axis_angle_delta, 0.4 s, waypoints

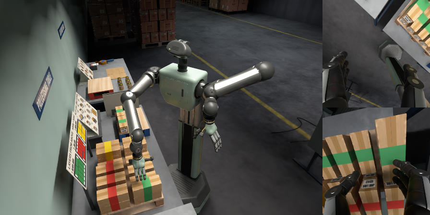R 580 38 293, -2 0 -100, 64 77 -1, 79, tips 0 -49 145, 23 47 147, 0 47 147, -23 47 147. L 332 356 551, 0 0 -100, 0 -100 0, 126, tips 0 76 145, 23 -74 147, 0 -74 147, -23 -74 147. Base. Camera 1154 714 1364, -64 -53 -55, -62 78 -3

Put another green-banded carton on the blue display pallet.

right position: 1.0 5.9 0.1; rotation: 0.05 -0.08 1.00 5.9; gripper: 7.9; thumb: 0.0 0.0 0.0; index: 0.0 0.0 0.0; middle: 0.0 0.0 0.0; ring: 0.0 0.0 0.0
left position: 0.0 0.0 0.0; rotation: -0.99 0.06 0.12 0.1
base: 0.0 -0.1 0.0
